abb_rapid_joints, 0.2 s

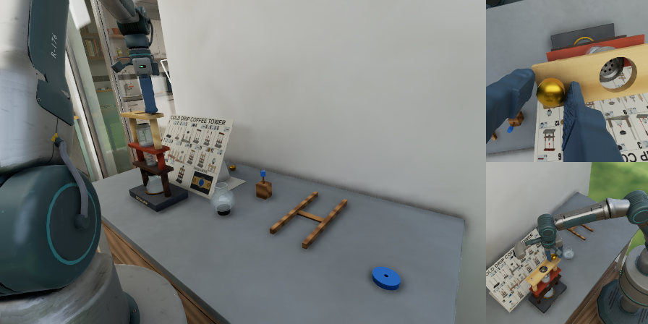R joints -37 27 76 0 76 75, 508 358 336, 0 0 -100, 62 78 0, 38. Torso joints 84. Base. Camera -23 -320 423, 79 51 -34, 52 -85 -7
MoveAbsJ [-36.9,26.9,76.4,-0.3,76.4,75.5], vmax, fine, tool0;
g_MoveTo 38.3;
Set_torso [83.5];
Set_base [0.0,0.0,0.0];

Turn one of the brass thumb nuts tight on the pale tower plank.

MoveAbsJ [-37.5,26.1,77.5,-0.2,76.0,46.6], vmax, fine, tool0;
Set_base [0.1,0.2,0.0];
